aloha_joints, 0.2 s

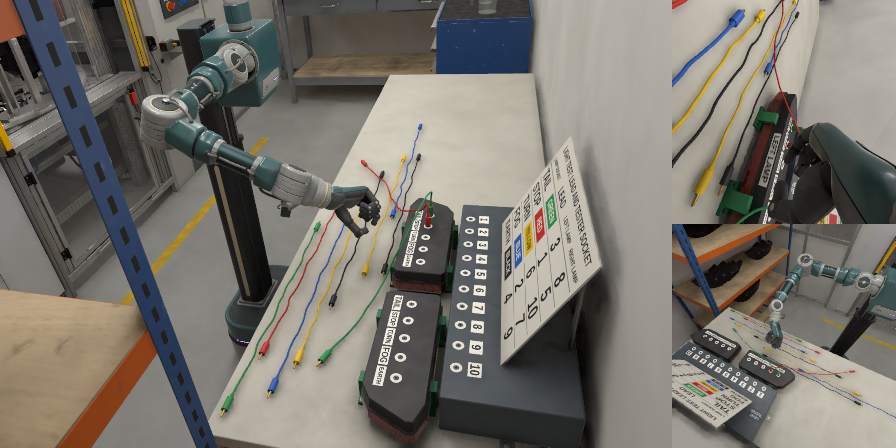R joints 28 92 -51 89 154 -27 -137, 530 -489 102, 70 -25 -67, 33 95 -1, 12, tips 17 28 107, 17 66 108, 7 43 74, -10 40 66, -21 39 60. Torso joints 716. Base. Camera 776 -1452 788, -27 79 -55, 96 27 -10
[0.491, 1.602, -0.883, 1.554, 2.682, -0.476, -2.394, 0.12, 0.017, 0.028, 0.107, 0.017, 0.066, 0.108, 0.007, 0.043, 0.074, -0.010, 0.040, 0.066, -0.021, 0.039, 0.060, 0.716, 0.000, 0.000, 0.000]

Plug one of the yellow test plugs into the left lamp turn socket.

[0.370, 1.686, -0.836, 1.678, 2.561, -0.174, -2.090, 0.12, 0.017, 0.028, 0.107, 0.017, 0.065, 0.108, 0.006, 0.044, 0.074, -0.010, 0.040, 0.067, -0.021, 0.040, 0.059, 0.716, 0.000, 0.000, 0.000]
